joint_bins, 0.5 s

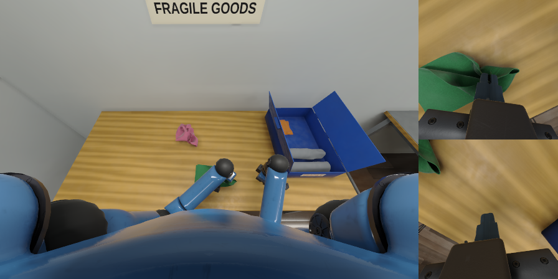R joints 15 -17 128 2 -110 -64, 320 -272 81, 2 2 -100, 76 -65 0, 0. L joints -51 1 108 -2 -96 11, 342 -95 70, 17 -14 -98, -64 -77 0, 4. Torso joints 718. Base. Head 0 58. Camera 99 0 830, 53 0 -85, 0 -100 0

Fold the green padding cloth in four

128 128 128 128 128 128 0 121 101 147 122 151 139 17 128 128 128 128 128 128
